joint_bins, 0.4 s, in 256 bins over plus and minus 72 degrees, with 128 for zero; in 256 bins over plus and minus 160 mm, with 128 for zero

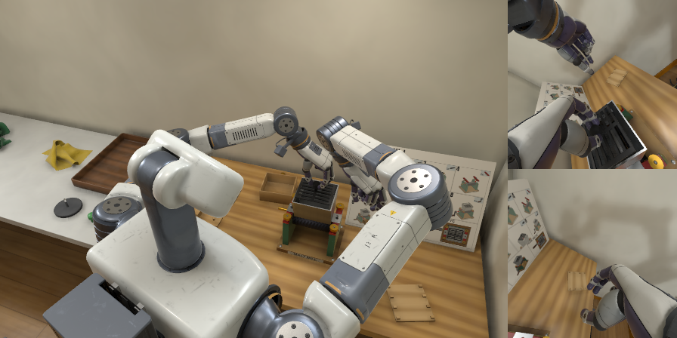R joints 110 12 -112 78 92 -109 145, 586 -120 1026, 0 0 -100, 6 -100 0, 35, tips 15 22 125, 24 72 125, 6 72 126, -10 41 66, -21 39 60. L joints 81 30 -72 82 93 -67 -27, 611 46 992, 4 1 -100, -27 96 0, 14, tips 16 -32 124, 23 -61 125, 7 -60 125, -10 -43 56, -22 -42 51. Torso joints 670. Base. Camera -201 -365 1780, 61 49 -63, 60 -80 -3

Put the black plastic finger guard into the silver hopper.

128 128 128 128 128 128 128 93 128 128 128 128 128 128 128 128 128 128 128 128 128 128 128 127 129 128 129 126 130 128 0 128 128 128 128 128 128 128 128 128 128 128 128 128 128 128 128 128 128 128
